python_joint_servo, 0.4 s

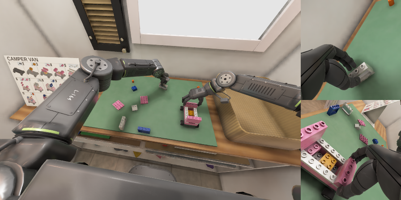R joints 93 53 -108 97 122 -51 -61, 494 -168 81, 1 -1 -100, 1 100 -1, 63, tips 13 1 104, 20 77 105, 5 76 104, -9 36 47, -18 35 43. L joints 91 9 -115 58 84 -36 32, 672 -4 53, -1 0 -100, -89 45 0, 21, tips 13 -22 104, 20 -55 105, 6 -56 105, -8 -34 56, -18 -32 50. Torso joints 674. Base. Head 8 51. Camera 131 10 538, 62 9 -78, 15 -99 0
right.servo_j([1.630, 0.922, -1.881, 1.699, 2.133, -0.896, -1.065])
right.gripper.move(0.063)
right.move_thumb(0.013, 0.001, 0.104)
right.move_index(0.020, 0.077, 0.105)
right.move_middle(0.005, 0.076, 0.104)
right.move_ring(-0.009, 0.036, 0.047)
right.move_little(-0.018, 0.035, 0.043)
left.servo_j([1.586, 0.159, -2.002, 1.017, 1.473, -0.629, 0.565])
left.gripper.move(0.021)
left.move_thumb(0.013, -0.022, 0.104)
left.move_index(0.020, -0.055, 0.105)
left.move_middle(0.006, -0.056, 0.105)
left.move_ring(-0.008, -0.034, 0.056)
left.move_little(-0.018, -0.032, 0.050)
torso.move(0.674)
base.move(0.000, 0.000, 0.000)
head.move(0.148, 0.895)

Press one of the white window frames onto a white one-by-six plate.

right.servo_j([1.745, 0.897, -1.851, 1.589, 2.209, -1.017, -1.022])
right.gripper.move(0.058)
right.move_thumb(0.013, 0.002, 0.105)
right.move_index(0.020, 0.067, 0.105)
right.move_middle(0.005, 0.078, 0.105)
right.move_ring(-0.008, 0.034, 0.056)
right.move_little(-0.017, 0.033, 0.050)
left.servo_j([1.582, 0.158, -2.005, 1.018, 1.467, -0.624, 0.570])
left.gripper.move(0.010)
left.move_thumb(0.013, -0.027, 0.104)
left.move_index(0.020, -0.047, 0.105)
left.move_middle(0.006, -0.050, 0.105)
left.move_little(-0.017, -0.032, 0.050)
head.move(0.146, 0.895)
